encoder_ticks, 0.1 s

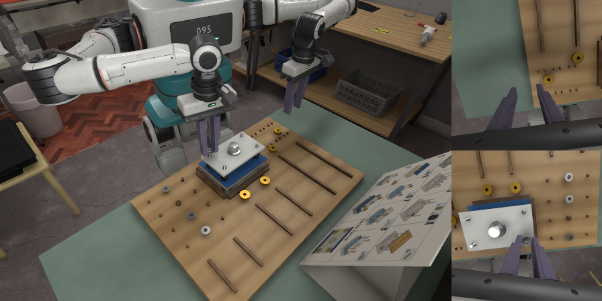R joints 99 37 -86 107 -80 97 -106, 422 -134 128, 0 0 -100, -5 -100 0, 20. L joints 105 56 -95 125 -79 91 -99, 359 212 103, 0 0 -100, 20 -98 0, 42. Torso joints 331. Base. Camera 890 -369 619, -62 38 -69, 51 86 1
3175,2464,1069,3266,1133,3148,846,20,3241,2681,966,3475,1148,3083,925,42,331,0,0,2048

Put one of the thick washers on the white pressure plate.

3167,2465,1065,3269,1124,3141,847,17,3241,2681,966,3475,1148,3083,925,42,331,0,0,2048
